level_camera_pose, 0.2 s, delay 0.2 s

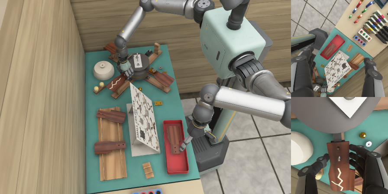R -152 1435 1155, 1 100 0, 79 0 -61, 49, tips 0 -35 145, 23 32 147, 0 32 147, -23 32 147. L 212 1066 490, 0 100 0, -77 0 -64, 126, tips 0 76 145, 23 -74 147, 0 -74 147, -23 -74 147. Base. Camera 1565, 0 83 56, 100 0 0
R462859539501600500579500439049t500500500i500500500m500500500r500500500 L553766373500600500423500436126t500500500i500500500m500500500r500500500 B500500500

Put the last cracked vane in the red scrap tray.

R462855539501600500579500439034t500515497i500491499m500492499r500491499
